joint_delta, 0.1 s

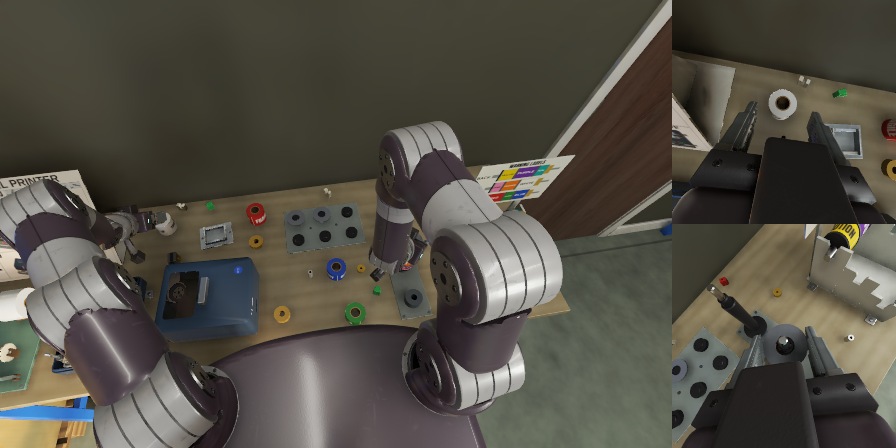R joints -7 21 63 102 49 -49 5, 392 -276 161, 48 -51 -71, -71 -70 3, 57. L joints 32 74 0 80 -64 -23 36, 603 438 121, 66 0 -75, 0 -100 0, 71. Torso joints 891. Base. Camera 12 -10 902, 52 -9 -85, -16 -99 0

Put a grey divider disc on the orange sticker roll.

R513497492503490527493496 B500500500
